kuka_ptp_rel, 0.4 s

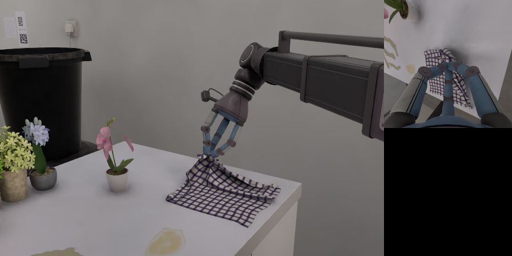R joints -2 158 158 32 -97 85, 768 160 1059, -15 52 -84, 12 -84 -54, 0, tips 0 -5 147, 6 3 146, -9 7 147. Torso joints 786. Camera -77 369 1367, 94 -18 -28, -19 -98 0

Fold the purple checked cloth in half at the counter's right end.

PTP_REL {A1 -0.28, A2 7.5, A3 7.5, A4 -2.33, A5 0.93, A6 13.98}
GRIP(3.9)
SET_torso({t1 -1.3})
